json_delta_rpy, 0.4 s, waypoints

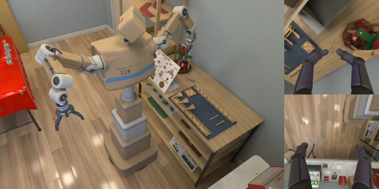R 286 -520 466, 0 0 -100, 0 100 0, 126, tips 0 -74 146, 0 74 147. L -64 658 282, -2 -3 -100, -80 61 -1, 21, tips 0 21 146, 0 -16 146. Base. Camera 1076 -545 1417, -59 37 -72, 52 85 2

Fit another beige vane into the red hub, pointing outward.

{"right": {"position": {"x": 0.0, "y": -0.2, "z": 0.0}, "index": {"index_x": 0.0, "index_y": -0.1, "index_z": 0.0}}, "left": {"position": {"x": 0.9, "y": 0.1, "z": -0.2}, "rotation": {"roll": 0.1, "pitch": 0.1, "yaw": -0.3}, "grip": 0.32, "thumb": {"thumb_x": 0.0, "thumb_y": 7.9, "thumb_z": -0.2}, "index": {"index_x": 0.0, "index_y": -11.4, "index_z": -0.2}}, "base": {"forward": -0.8, "left": 0.0, "turn_left": 0.0}}
